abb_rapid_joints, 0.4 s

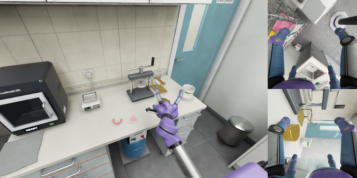R joints -16 11 128 -33 -58 115, 568 -438 154, 82 -56 -13, -33 -63 70, 195, tips 0 -109 179, 108 0 179, 0 109 179, -108 0 179. L joints 4 125 77 -101 127 -146, 432 662 483, 0 0 -100, 0 -100 0, 195, tips 0 110 179, 110 0 179, 0 -110 179, -110 0 179. Camera 102 -30 665, 76 -28 -59, -34 -94 0
T_ROB_R: MoveAbsJ [-16.3,10.8,127.8,-33.3,-58.0,115.0], vmax, fine, tool0;
T_ROB_R: g_MoveTo 195.4;
T_ROB_R: Set_thumb [0.0,-109.1,179.3];
T_ROB_R: Set_index [108.5,-0.2,179.2];
T_ROB_R: Set_middle [-0.1,108.6,179.1];
T_ROB_R: Set_ring [-108.0,0.1,179.1];
T_ROB_L: MoveAbsJ [4.0,125.2,76.9,-101.1,126.6,-145.7], vmax, fine, tool0;
T_ROB_L: g_MoveTo 195.4;
T_ROB_L: Set_thumb [0.0,109.8,178.8];
T_ROB_L: Set_index [109.9,0.0,178.8];
T_ROB_L: Set_middle [0.0,-109.9,178.8];
T_ROB_L: Set_ring [-109.9,0.0,178.8];

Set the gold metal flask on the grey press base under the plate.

T_ROB_R: MoveAbsJ [-15.8,11.3,126.6,-33.6,-57.7,115.9], vmax, fine, tool0;
T_ROB_R: g_MoveTo 184.9;
T_ROB_R: Set_thumb [0.0,-94.9,178.8];
T_ROB_R: Set_index [97.9,-0.2,179.0];
T_ROB_R: Set_middle [-0.1,98.0,178.9];
T_ROB_R: Set_ring [-97.5,0.1,178.8];
T_ROB_L: MoveAbsJ [3.9,125.3,76.9,-101.0,126.6,-145.7], vmax, fine, tool0;
